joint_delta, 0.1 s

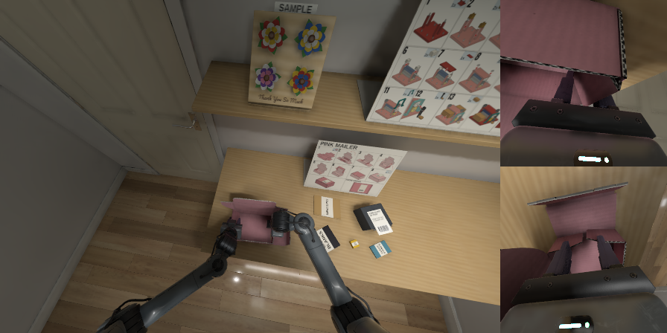R joints -4 9 -19 94 -62 -83 -3, 327 -120 76, 2 0 -100, -100 9 -2, 49. L joints -5 20 -57 91 30 -45 28, 365 80 39, 58 -6 -81, 11 99 0, 36. Torso joints 732. Base. Head 0 63. Camera 223 0 945, 45 0 -89, 0 -100 0

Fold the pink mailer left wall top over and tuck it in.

R507511483482515518501503 L499500501501498500502499 T499 B500500500
